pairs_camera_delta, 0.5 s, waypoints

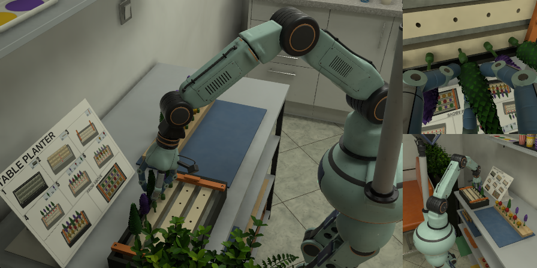R -130 155 1209, -27 86 42, -77 7 -63, 30, tips 0 -22 146, 21 11 146, -19 11 146. Base. Camera 981, 0 -81 -59

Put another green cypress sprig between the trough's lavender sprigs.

position x=+0 y=+8 z=+6 grip=-15 thumb thumb_x=+0 thumb_y=+8 thumb_z=-3 index index_x=-11 index_y=-7 index_z=-4 middle middle_x=+11 middle_y=-5 middle_z=-4 | base forward=+0 left=+0 turn_left=+0.0
